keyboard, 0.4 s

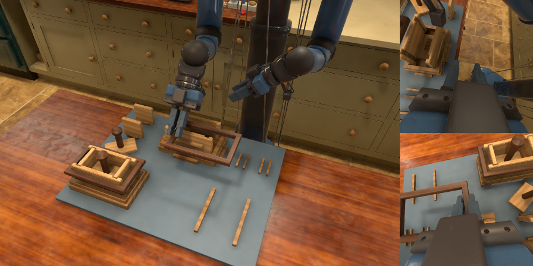R -70 577 616, -25 71 -66, -93 0 36, 14. L 111 569 785, -69 67 27, 37 0 93, 32. Base. Camera 719, 0 69 73, 100 0 0

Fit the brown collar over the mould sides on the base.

R> a24 r3 w80 x14
